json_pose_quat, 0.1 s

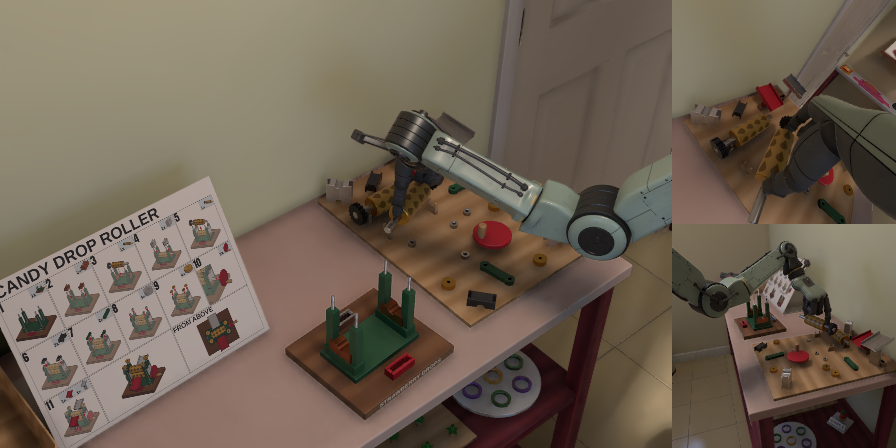R 713 102 121, 12 3 -99, 22 -98 0, 61, tips 19 2 149, 19 111 150, 8 54 76, -14 52 67. Base. Camera -197 1321 1358, 51 -56 -66, -74 -67 0
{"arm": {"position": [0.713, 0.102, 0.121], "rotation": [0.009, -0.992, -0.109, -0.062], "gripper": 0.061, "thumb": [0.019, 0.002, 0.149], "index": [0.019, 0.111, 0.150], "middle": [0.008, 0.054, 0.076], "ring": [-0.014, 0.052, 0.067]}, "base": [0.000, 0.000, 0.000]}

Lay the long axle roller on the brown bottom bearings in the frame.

{"arm": {"position": [0.703, 0.120, 0.135], "rotation": [0.013, -0.977, -0.204, -0.062], "gripper": 0.046, "thumb": [0.022, 0.047, 0.144], "index": [0.023, 0.066, 0.145], "middle": [0.008, 0.053, 0.076]}}
